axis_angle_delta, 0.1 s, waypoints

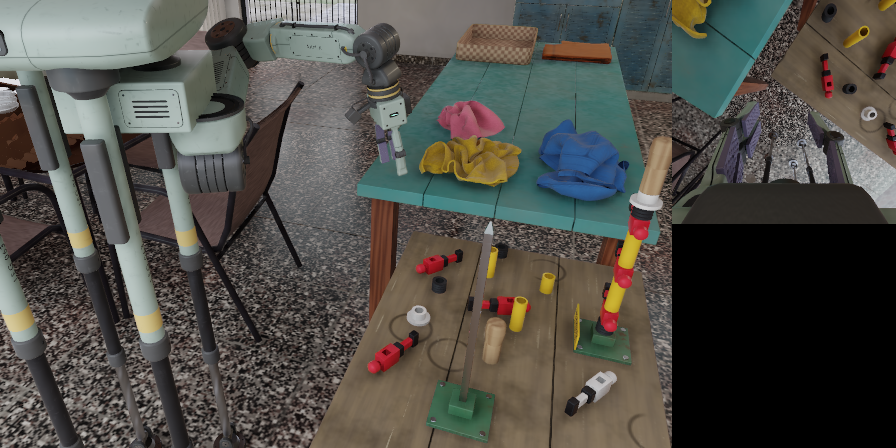R 571 169 213, 19 5 -98, 27 -96 0, 61. Base. Camera 463 -884 697, -2 85 -52, 100 1 -2

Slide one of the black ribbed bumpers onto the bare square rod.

position: 2.5 -1.0 -1.2; rotation: 0.26 -0.62 0.74 5.0; gripper: 5.5
base: -0.1 0.0 0.0
